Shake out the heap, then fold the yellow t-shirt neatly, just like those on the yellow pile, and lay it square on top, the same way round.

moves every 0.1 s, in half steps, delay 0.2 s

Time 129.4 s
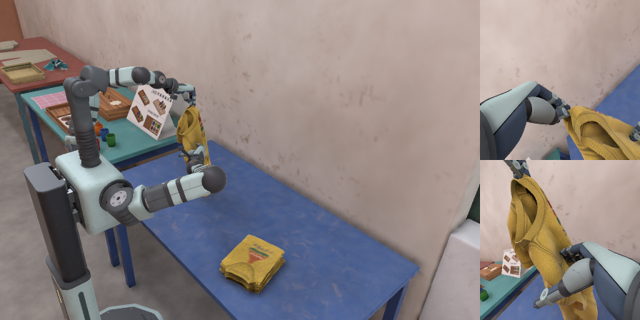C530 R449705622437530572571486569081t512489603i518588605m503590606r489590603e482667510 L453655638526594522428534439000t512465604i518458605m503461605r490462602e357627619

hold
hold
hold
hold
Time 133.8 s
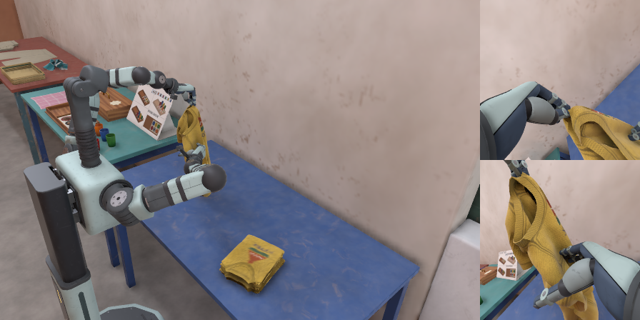C530 R449705623442530575576486564081t512489603i518588605m503590606r489590603e482667511 L453655638526594522428534439000t512465604i518458605m503461605r490462602e357627619

R488500515500524500500
R488500513500520500500
R491498509500514500500
R493498504502508499500
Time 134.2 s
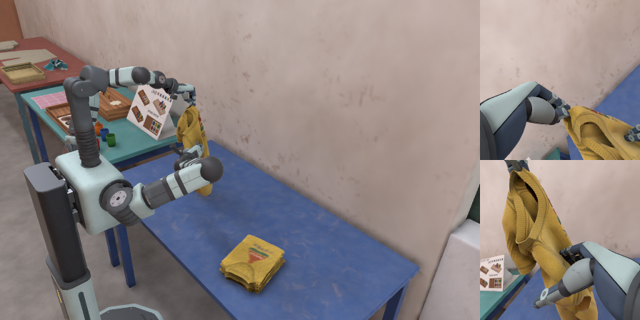C530 R447705627455531584585485551081t512489603i518588605m503590606r489590603e479664519 L453655639526594522428534439000t512465604i518458605m503461605r490462602e357627619

R496498500
hold
R499498498
hold
hold
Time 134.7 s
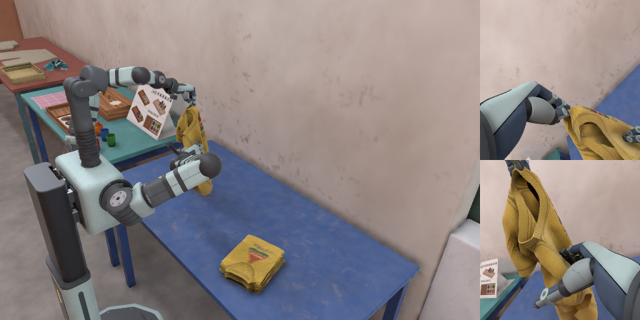C530 R446705628460531586587485546081t512489603i518588605m503590606r489590603e478662523 L453655639526594522428534439000t512465604i518458605m503461605r490462602e357627619

hold
hold
hold
hold
hold
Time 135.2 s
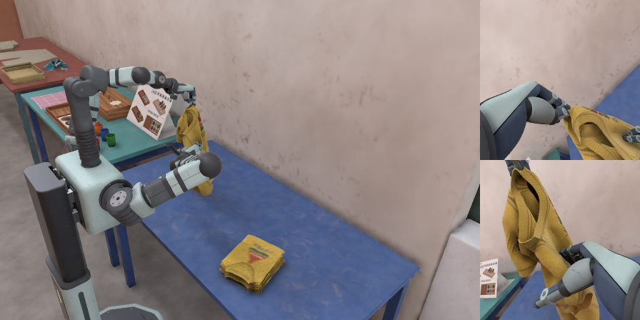C530 R446705628460531586587485546081t512489603i518588605m503590606r489590603e478662523 L453655639526594522428534439000t512465604i518458605m503461605r490462602e357627619

hold
hold
hold
hold
